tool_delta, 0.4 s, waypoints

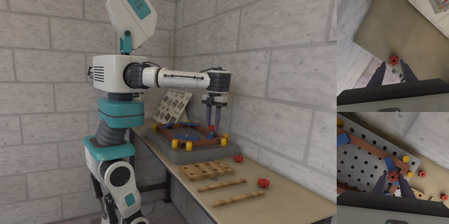R 244 288 1097, 1 100 -1, 67 -1 -74, 41. L -245 373 1598, 0 100 -1, 92 0 -39, 52. Base. Camera 424, 1 19 98, 100 -3 0

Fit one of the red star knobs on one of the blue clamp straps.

R501495504501500497490 L500500499 B500500500
